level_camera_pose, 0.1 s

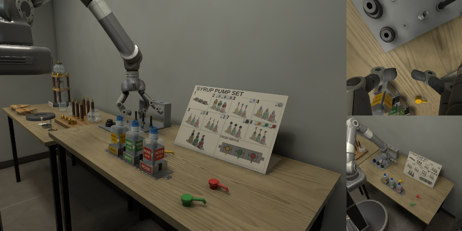R -177 260 1091, 5 100 -1, 97 -5 24, 28, tips 0 -27 158, 30 123 159, 0 25 160, -30 122 159. Base. Camera 381, 1 23 97, 100 -3 0
R456565523505600499597495524028t500500500i500500500m500500500r500500500 B500500500

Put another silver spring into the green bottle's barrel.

R458569535505600500599495511029t500499500i500502498r500503497
